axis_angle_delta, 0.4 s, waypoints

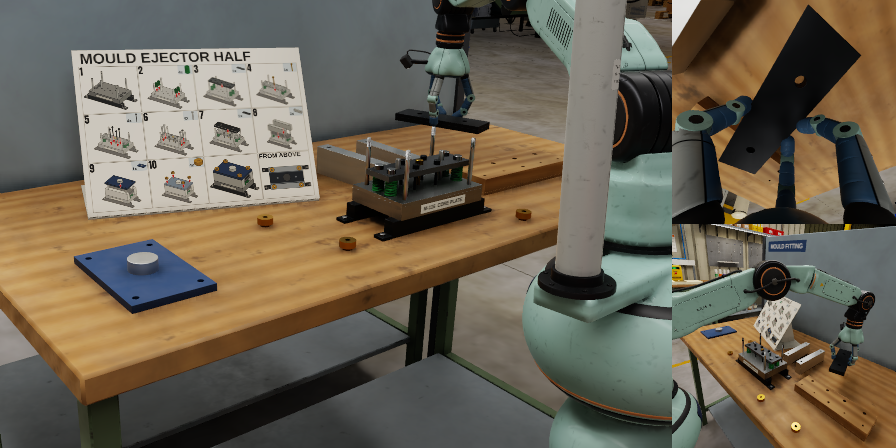R 623 -283 1010, 1 0 -100, 35 -94 1, 49, tips 0 -48 147, 9 20 142, -21 18 144. Base. Camera -540 973 1380, 72 -60 -35, -63 -78 4

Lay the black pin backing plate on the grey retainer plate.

position: -5.0 6.9 7.8; rotation: 0.02 0.01 1.00 21.4; gripper: 3.4; thumb: 0.0 4.3 -1.6; index: 0.6 -3.3 -0.7; middle: 0.0 -2.7 -0.7
base: 0.0 0.0 0.0
